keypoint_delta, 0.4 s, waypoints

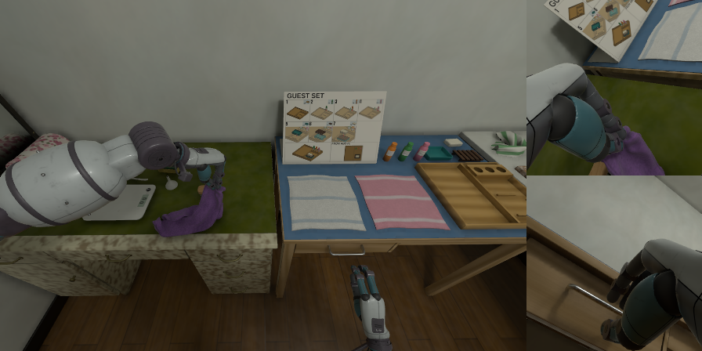R 311 739 250, -1 24 97, 0 -97 24, 26, tips 21 35 153, 30 81 154, 5 81 154. L -155 508 457, 1 100 3, -63 3 -78, 0, tips 19 -48 153, 30 -58 153, 6 -61 154. Base. Head 0 46. Camera 1395, 0 72 70, 100 0 0

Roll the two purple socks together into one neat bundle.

R500500500500501500500501500t500501500i500501500m500501501 L470424487501499500498499502t507466485i498520491m501510495
